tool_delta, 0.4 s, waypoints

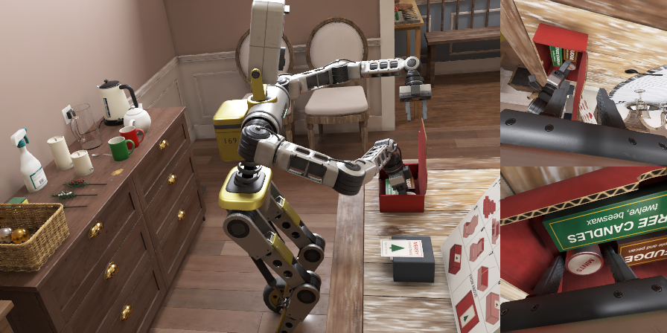R 415 971 1436, 33 94 -7, 22 0 98, 64. L 514 777 1665, -12 75 -66, 98 -3 -21, 44. Base. Camera 996, -7 47 88, 99 15 0

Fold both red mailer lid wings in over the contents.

R495500488500500500505 L500500500 B500500500
